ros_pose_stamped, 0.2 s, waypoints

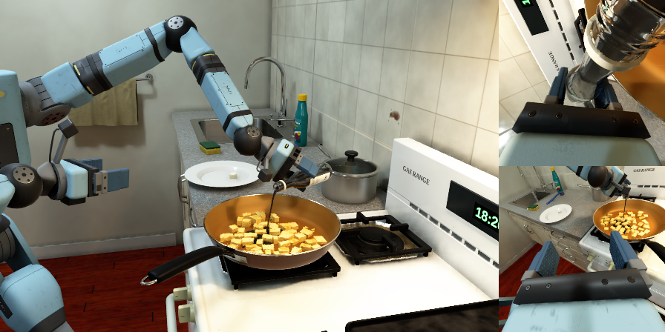R 487 130 236, 14 98 -14, 99 -14 0, 85. L 745 518 158, 82 29 -50, -55 15 -82, 44. Camera 1155 -395 527, -51 80 -32, 84 54 0
right_pose: {position: {x: 0.4868, y: 0.1304, z: 0.2363}, orientation: {x: -0.568, y: -0.496, z: -0.497, w: 0.430}}
right_gripper: {position: 0.0850}
left_pose: {position: {x: 0.7451, y: 0.5181, z: 0.1582}, orientation: {x: -0.614, y: 0.609, z: -0.215, w: 0.453}}
left_gripper: {position: 0.0444}

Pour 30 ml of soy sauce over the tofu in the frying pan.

right_pose: {position: {x: 0.4866, y: 0.1304, z: 0.2364}, orientation: {x: -0.568, y: -0.496, z: -0.497, w: 0.430}}
left_pose: {position: {x: 0.7446, y: 0.5149, z: 0.1585}, orientation: {x: -0.614, y: 0.609, z: -0.215, w: 0.453}}
left_gripper: {position: 0.0343}
